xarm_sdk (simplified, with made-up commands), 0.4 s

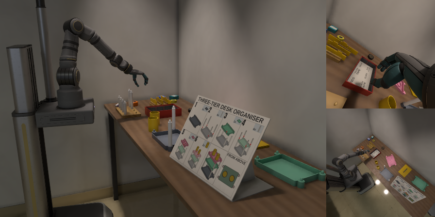R 469 223 209, 24 11 -97, 97 -5 23, 32, tips 12 17 104, 17 62 105, 3 62 105. Base. Camera 217 -1719 580, 19 95 -26, 98 -20 -2
arm.set_servo_cartesian([469.2, 223.2, 209.2, 166.4, -6.9, 88.9])
arm.set_gripper_position(342)
arm.move_thumb(12.4, 16.9, 104.3)
arm.move_index(17.4, 61.7, 105.2)
arm.move_middle(3.3, 62.1, 105.1)
base.move(0.0, 0.0, 0.0)

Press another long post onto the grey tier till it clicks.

arm.set_servo_cartesian([428.4, 335.6, 187.7, 177.9, -1.1, 98.3])
arm.set_gripper_position(344)
arm.move_thumb(12.2, 16.7, 104.3)
arm.move_index(17.4, 61.8, 105.3)
arm.move_middle(3.3, 62.8, 105.5)
